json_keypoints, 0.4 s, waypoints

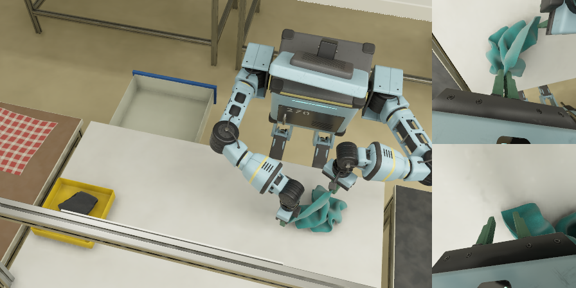R 506 -15 863, -6 2 -100, -96 26 6, 39. L 420 131 1000, 1 0 -100, -50 -87 0, 4. Base. Camera 1412 -77 2446, -59 -14 -79, -25 97 1
{"right": {"points": [513.0, -17.7, 982.5, 533.8, -22.9, 860.8, 477.3, -7.5, 864.6]}, "left": {"points": [418.8, 130.7, 1120.4, 413.7, 120.1, 1000.4, 425.7, 140.9, 1000.4]}, "base": [0.0, 0.0, 0.000]}

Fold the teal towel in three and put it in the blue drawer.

{"right": {"points": [512.9, -17.7, 982.8, 533.8, -22.9, 861.1, 477.3, -7.6, 864.9]}, "left": {"points": [418.8, 130.6, 1120.4, 414.7, 121.8, 1000.4, 424.7, 139.1, 1000.4]}, "base": [-0.1, 0.1, 0.000]}
